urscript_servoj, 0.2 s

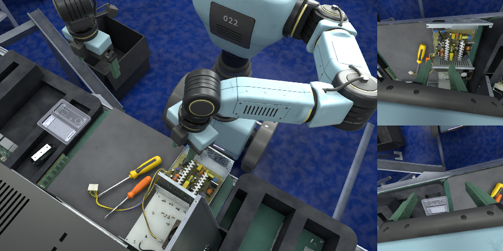R joints 110 51 -87 104 -73 104 -124, 416 -247 968, 0 0 -100, 0 100 0, 110. L joints 111 25 -94 88 -80 86 -134, 508 83 957, 21 -8 -97, 29 96 -1, 39. Torso joints 114. Camera 740 235 1633, -39 -23 -89, -51 86 0
servoj([1.9218, 0.8827, -1.5164, 1.8195, -1.2676, 1.8225, -2.1576]) # right
rq_move(0) # right
servoj([1.9436, 0.4400, -1.6475, 1.5323, -1.3911, 1.4962, -2.3422]) # left
rq_move(164) # left
set_torso([0.114])

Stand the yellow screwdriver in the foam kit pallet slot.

servoj([1.9218, 0.8874, -1.5160, 1.8201, -1.2673, 1.8275, -2.1615]) # right
servoj([1.9247, 0.3267, -1.6316, 1.4320, -1.4271, 1.4577, -2.3942]) # left
